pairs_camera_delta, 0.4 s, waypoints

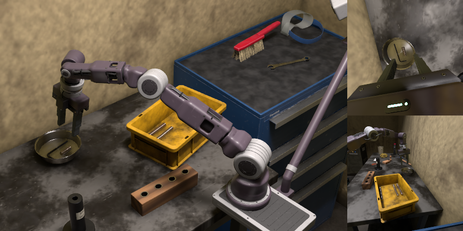R -329 34 1786, -18 74 65, 76 52 -39, 54. Camera 2137, 2 -80 -60

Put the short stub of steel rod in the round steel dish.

position x=+19 y=-12 z=-18 rotation rx=-0.8 ry=+1.2 rz=-1.6 grip=+16
